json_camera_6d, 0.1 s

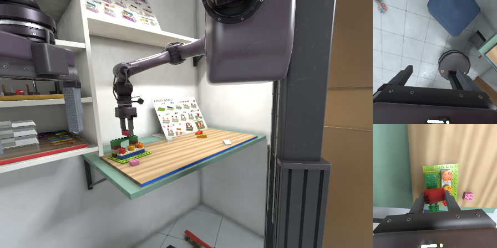R -284 39 872, 3 99 17, 79 8 -61, 47. L -204 12 256, 4 98 18, 19 -18 97, 110. Base. Camera 308, -4 -98 -17
{"right": {"position": [-0.284, 0.039, 0.872], "rotation": [0.611, -0.151, 0.777, 0.791, 0.080, -0.607], "gripper": 0.047}, "left": {"position": [-0.204, 0.012, 0.256], "rotation": [-0.982, 0.004, 0.189, 0.185, -0.180, 0.966], "gripper": 0.110}, "base": [0.000, 0.000, 0.000]}

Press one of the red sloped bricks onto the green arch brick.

{"right": {"position": [-0.284, 0.043, 0.872], "rotation": [0.624, -0.156, 0.766, 0.781, 0.078, -0.620], "gripper": 0.037}, "left": {"position": [-0.203, 0.011, 0.257], "rotation": [-0.982, 0.004, 0.190, 0.186, -0.180, 0.966], "gripper": 0.110}, "base": [0.000, 0.000, 0.000]}
